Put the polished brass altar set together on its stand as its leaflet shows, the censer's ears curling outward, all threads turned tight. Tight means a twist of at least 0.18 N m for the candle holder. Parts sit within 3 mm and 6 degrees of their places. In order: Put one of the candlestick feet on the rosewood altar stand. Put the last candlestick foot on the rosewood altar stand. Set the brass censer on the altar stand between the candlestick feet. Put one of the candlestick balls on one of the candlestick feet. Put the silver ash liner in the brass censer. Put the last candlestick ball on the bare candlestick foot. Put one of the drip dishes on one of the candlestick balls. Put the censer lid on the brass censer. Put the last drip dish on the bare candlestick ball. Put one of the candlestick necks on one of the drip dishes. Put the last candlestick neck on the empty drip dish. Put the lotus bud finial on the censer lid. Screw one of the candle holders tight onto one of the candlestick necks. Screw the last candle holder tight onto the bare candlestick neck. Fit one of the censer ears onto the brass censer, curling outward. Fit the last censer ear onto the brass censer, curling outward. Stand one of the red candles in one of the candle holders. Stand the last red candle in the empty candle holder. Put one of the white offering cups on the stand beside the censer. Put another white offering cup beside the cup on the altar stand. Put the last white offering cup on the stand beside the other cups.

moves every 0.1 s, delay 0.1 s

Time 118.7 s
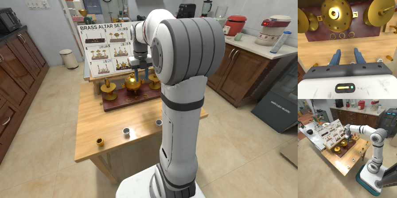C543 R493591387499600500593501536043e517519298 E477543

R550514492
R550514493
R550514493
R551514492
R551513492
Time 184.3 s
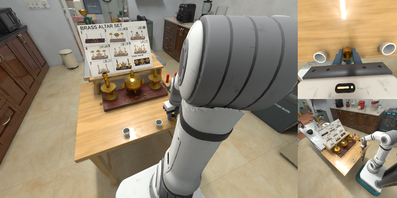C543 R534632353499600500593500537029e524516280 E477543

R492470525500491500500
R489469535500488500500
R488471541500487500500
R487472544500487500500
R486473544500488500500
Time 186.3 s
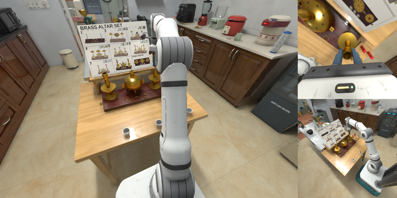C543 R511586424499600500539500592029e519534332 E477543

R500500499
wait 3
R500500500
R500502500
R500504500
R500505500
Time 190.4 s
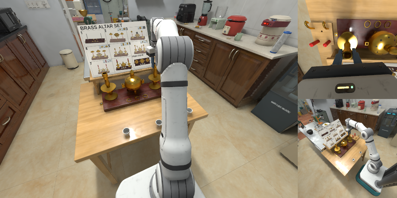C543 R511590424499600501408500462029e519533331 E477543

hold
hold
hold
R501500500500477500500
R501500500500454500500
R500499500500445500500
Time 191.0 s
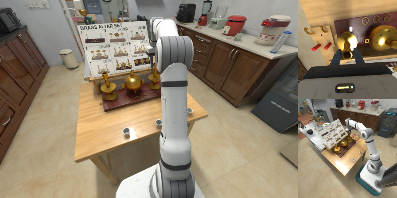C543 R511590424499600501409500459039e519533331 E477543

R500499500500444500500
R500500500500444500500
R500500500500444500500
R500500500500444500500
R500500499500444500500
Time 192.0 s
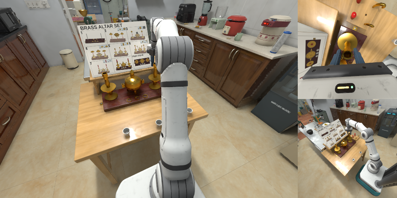C543 R511590424499600501586501450039e519533331 E477543

R500500500500444500500
R500500500500444500500
R500500500500444500500
R500500500500444500500
R500500500500444499500
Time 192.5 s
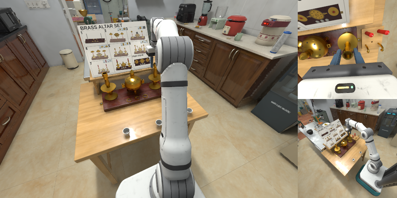C543 R511590424499600500592501540039e519533332 E477543

R500499500500444499500
R500500500500444500500
R501500499500444500500
R501500499500445500500
R500499500500445500500
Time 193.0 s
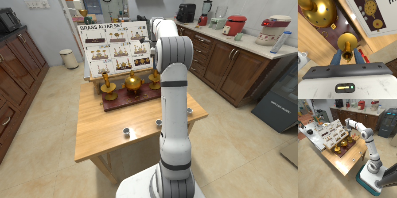C543 R511590424500600500501500600039e519533331 E477543

R500500500500444500500
R500500500500444500500
R500499500500444500500
R500499500500444500500
R500500500500448500500
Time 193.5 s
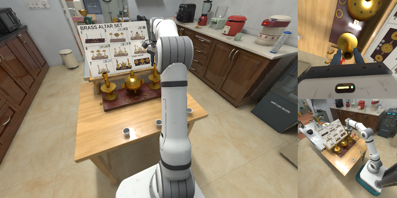C543 R511590424500600500420500560039e519533331 E477543

R500500500500467500500
hold
hold
R500500500500500500461
hold
hold
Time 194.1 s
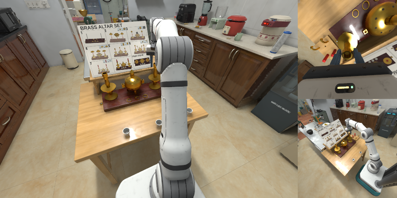C543 R511590424500600501401500514039e519533331 E477543

hold
hold
hold
hold
hold
R499499500500524500500
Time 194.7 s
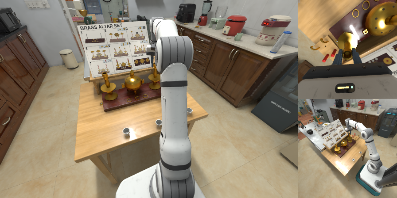C543 R511590424500600500401500514030e519533331 E477543

R499500500500547500500
R499500500500555500500
R499500500500556500500
R499500500500556500500
R499500500500556500500
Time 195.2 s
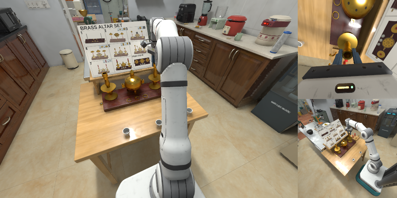C543 R511590424500600500446500584030e519533332 E477543

R499500500500556500500
R499500500500557500500
R499500500500557500500
R499500500500556500500
R499500500500556500500
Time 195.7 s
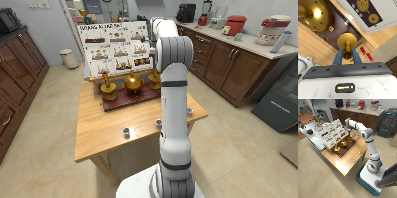C543 R511590424499600500545500589030e519533332 E477543

R500500500500556500500
R500500500500556500500
R500500500500556500500
R500500500500556500500
R500500500500556500500
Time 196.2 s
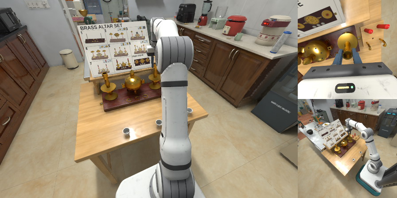C543 R511590424499600500600501495030e519533331 E477543

R500500500500556500500
R500500500500556500500
R500500500500556500500
R500500500500556500500
R500500500500556500500
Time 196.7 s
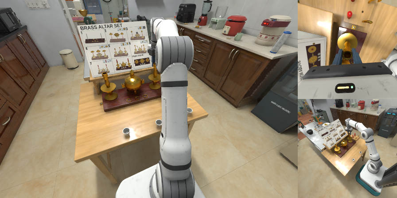C543 R511590424499600501555501417030e519533331 E477543

R500500500500556500500
R500500500500556500500
R500500500500556500500
R500500500500556500500
R500500500500556500500
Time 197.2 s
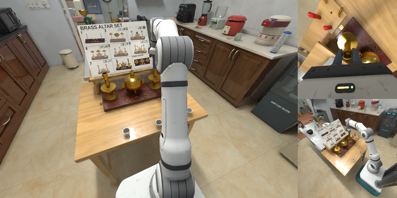C543 R511590424499600501455501410030e519533331 E477543

R500500500500556500500
R500500500500552500510
R499500500500533500500
hold
hold
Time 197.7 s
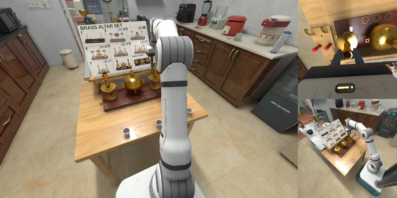C543 R511590424500600501404500471040e519533331 E477543

hold
hold
R501499499500477500500
R501499499500454500500
R500500500500445500500
R500500500500444500500
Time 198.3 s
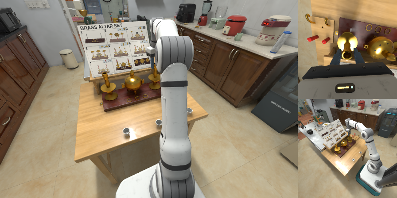C543 R511590424500600501426500433040e519533331 E477543

R500500500500444500500
R500499500500444500500
R500500500499444500500
R500500500499444500500
R500500500500444500500
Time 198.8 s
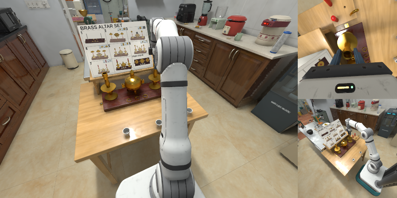C543 R511590424500600500521500402040e519533331 E477543

R500500500500445500500
R500500499500445500500
R500500500500444500500
R500499500500444500500
R500499500499444500500
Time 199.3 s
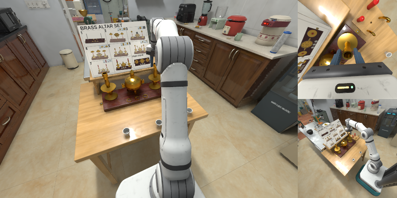C543 R511590424499600501595501469040e519533331 E477543

R500500500500444500500
R500500500500444500500
R500500499500444500500
R500500500500444500500
R500500500500444500500
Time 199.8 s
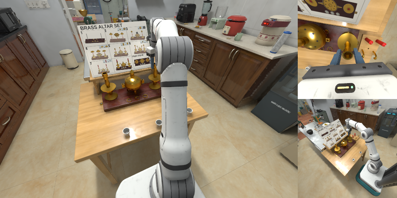C543 R511590424499600500575500566040e519533331 E477543

R500499500500445500500
R500500500500445500500
R501500500500444500500
R501500500500444500500
R500500500500444500500
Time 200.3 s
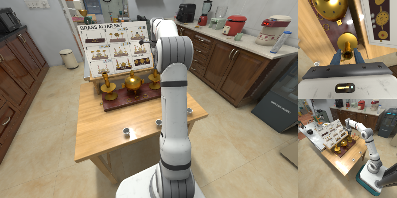C543 R511590424499600500470500596040e519533332 E477543

R500500500500444500500
R500500500500444500500
R500499500500444500500
R500499499500448500500
R500500500500468500500
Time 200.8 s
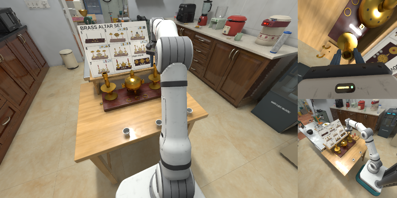C543 R511590424500600500405500533040e519533332 E477543

R500500500500488500500
hold
R500499499500500500461
hold
R500500500
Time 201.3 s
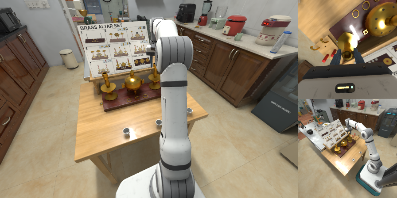C543 R511590424500600500401500513038e519533332 E477543

hold
hold
hold
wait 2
R500500500501524500500
R500500500501547500500
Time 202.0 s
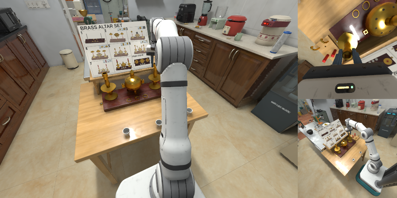C543 R511590424500600500402500518030e519533332 E477543

R500500500500555500500
R500500500500555500500
R500500500500556500500
R500500500500556500500
R500500500500556500500
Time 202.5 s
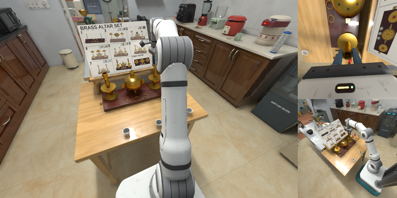C543 R511590424500600500464500593029e519533331 E477543

R500500500500556500500
R500500500500556500500
R500500500500556500500
R500500499500556500500
R500500499500556500500
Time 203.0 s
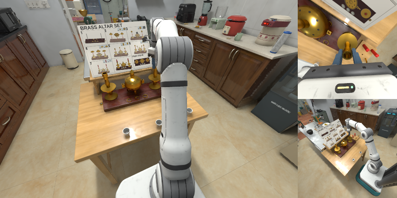C543 R511590424499600500563500578029e519533332 E477543

R500500499500556500500
R500500499500556500500
R500500499500556500500
R500500499500556500500
R500500499500556500500
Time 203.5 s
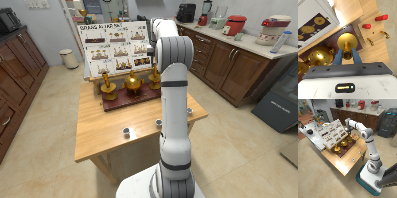C543 R511590424499600500599501485029e519533332 E477543

R499500499500556500500
R499500499500556500500
R499500499500555500500
R499500499500555500500
R499500499500556500500
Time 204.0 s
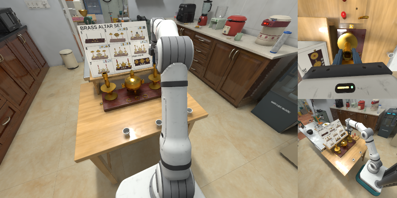C543 R511590424499600501537501407029e519533331 E477543

R499500499500556500500
R499500500500556500500
R499500500500556500500
R499500500500556500500
R499500500500556500500
